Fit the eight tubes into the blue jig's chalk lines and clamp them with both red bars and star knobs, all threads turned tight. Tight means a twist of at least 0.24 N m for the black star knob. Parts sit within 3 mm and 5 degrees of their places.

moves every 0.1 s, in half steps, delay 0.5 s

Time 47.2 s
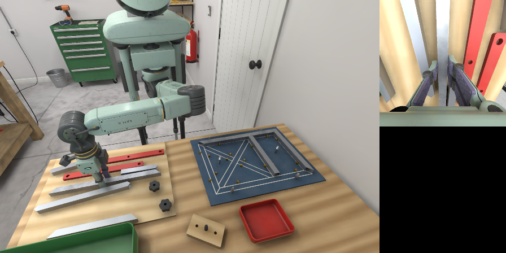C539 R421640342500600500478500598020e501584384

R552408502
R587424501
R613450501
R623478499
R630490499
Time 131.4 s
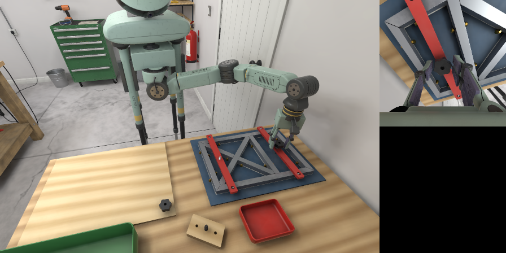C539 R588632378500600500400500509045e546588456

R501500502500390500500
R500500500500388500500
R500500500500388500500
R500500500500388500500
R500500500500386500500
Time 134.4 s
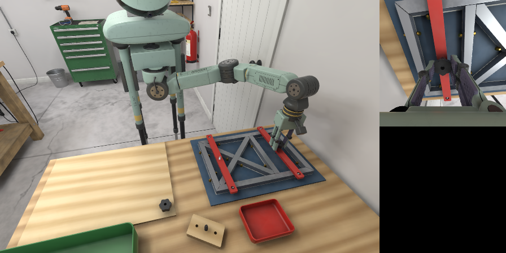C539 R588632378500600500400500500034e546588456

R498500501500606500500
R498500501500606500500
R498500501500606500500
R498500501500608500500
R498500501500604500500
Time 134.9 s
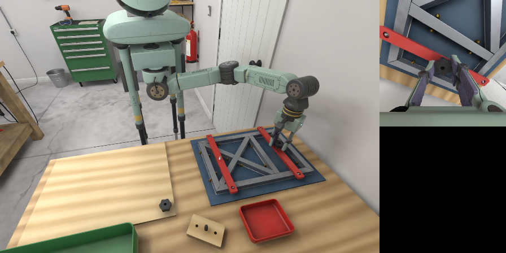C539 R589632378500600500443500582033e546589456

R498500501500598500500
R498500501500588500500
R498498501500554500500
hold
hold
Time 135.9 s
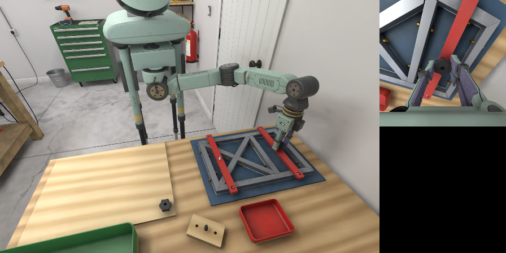C539 R589632378500600500582500557033e547591456

hold
R500502500500494500500
R500500500500472500500
R500500500500444500500
R500500500500416500500e501502497
R500500500500398500500
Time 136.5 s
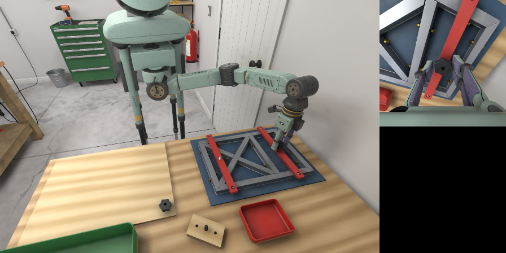C539 R588632378500600500582500557045e547591456

R500500500500392500500
R500500500500388500500
R500500500500388500500
R500500500500388500500
R500500500500388500500
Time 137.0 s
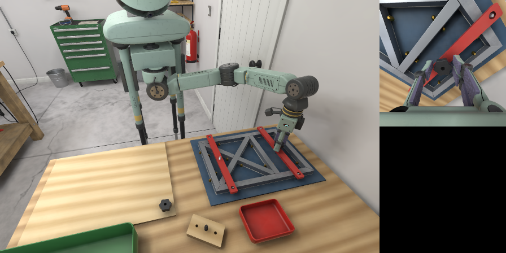C539 R588632378500600500548500588045e547591456

R500500500500388500500
R500500500500388500500
R500500500500386500500
R500500500499390498500
R501500502499388498500
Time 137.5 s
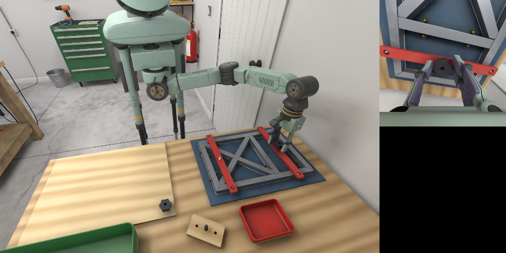C539 R588632378500600500451500587045e546590456

R500500500500390500500
R500500500500386500500e501498497
R500500500500386500500
R500500500500386500500
R500500500500388500500
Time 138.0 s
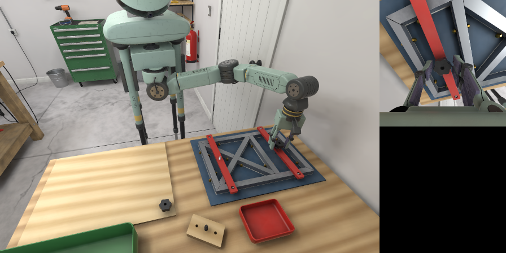C539 R588632378500600500400500504045e546588456

R500500500500388500500
R500500500500388500500
R500500500500388500500
R500500500499388498500
R500498500499388498500
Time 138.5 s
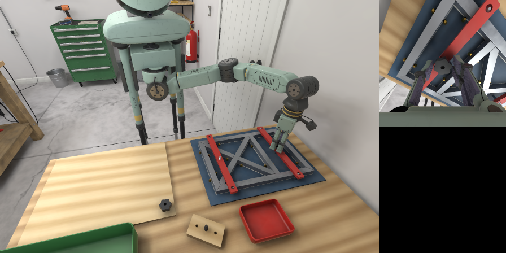C539 R588632378500600500445500417045e546586456

R500498500500386500500
R500500500500392500484
R500500500500426500500
R500500500500466500500
R500500500498518501500
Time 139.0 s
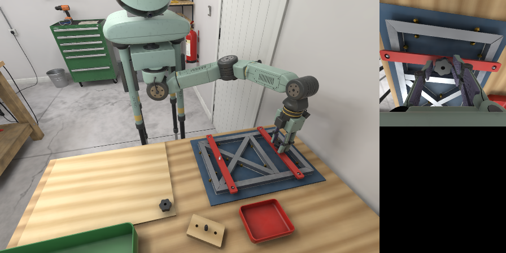C539 R588632378500600500542500409045e545584457

R498500501500564500500
R498500501500596500500
R498500501501610502493
R498500501501618502504
R498500501500616500500
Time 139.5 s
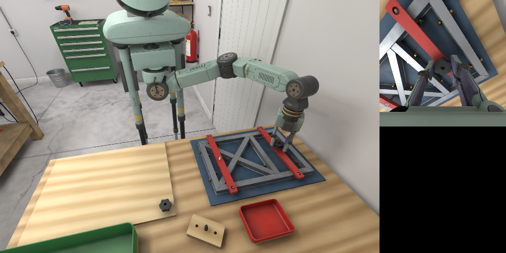C539 R588632378500600500588500453035e544581456

R498500501500616500500
R498500501500616500500
R500500500502616499500
R500500500502616499500
R500500500500616500500
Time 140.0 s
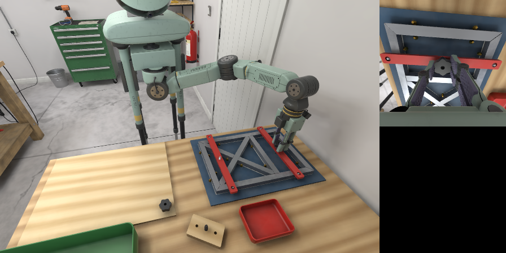C539 R588632378500600500518500402034e545583457

R500500500500616500500
R500500500500614500500
R500500500500616500500
R498500501500614500500
R498500501500614500500
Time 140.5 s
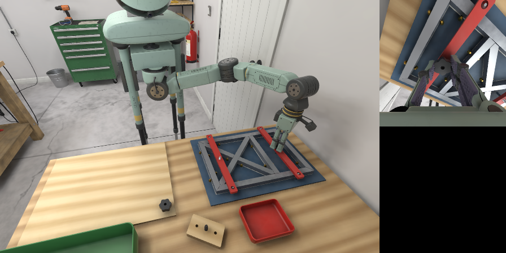C539 R588632378500600500423500436034e546586456

R498500501500614500500
R498500501500616500500
R498500501500616500500
R498500501500614500500
R498500501500616500500
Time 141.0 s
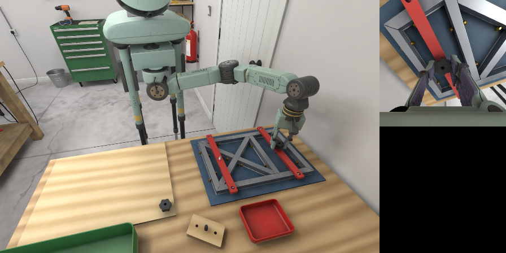C539 R589632378500600500406500533034e546588456

R498498501500616500500
R498498501500614500500
R498498501500614500500
R498498501500606500500
R498498501500592500500
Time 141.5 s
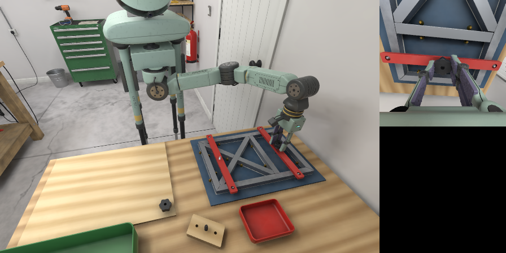C539 R589632378500600500482500598034e546590456

R498498501500556500500
hold
hold
R498498501500500500500
hold
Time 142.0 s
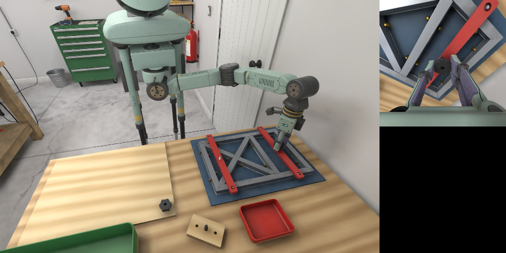C539 R589632378500600500572500569034e547591456

R498498501500500500511
hold
R498498501500498500500
hold
R500500500500494500500
R500500500500472500500
R500500500500446500500
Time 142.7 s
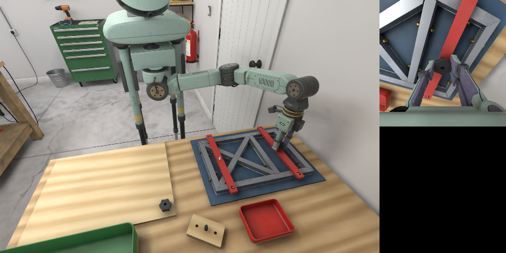C539 R589632378500600500583500556034e547591456

R501500502500418500500
R500500500500398500500e495478503
R500500500500388500500
R500500500500386500500
R500500500500386500500
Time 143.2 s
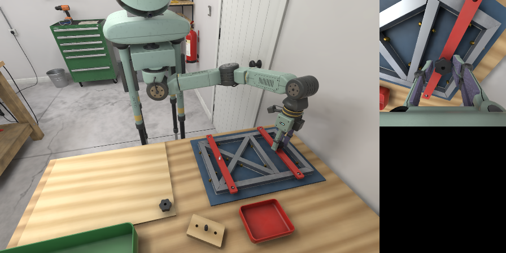C539 R588632378500600500578500563045e547591456

R500500500500388500500
R500500500500388500500
R500500500499388498500
R500500500499388498500
R500500500500388500500
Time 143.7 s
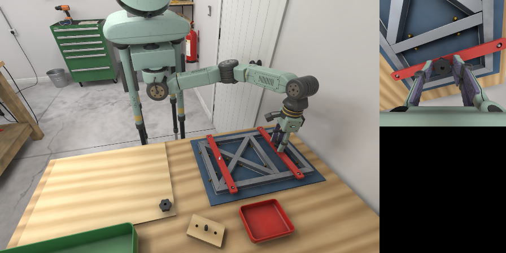C539 R588632378500600500500500600045e546588456

R500500500498386501500
R500500500500388500500
R500500500500390500500
R500500500500388500500
R500500500500388500500e498496501
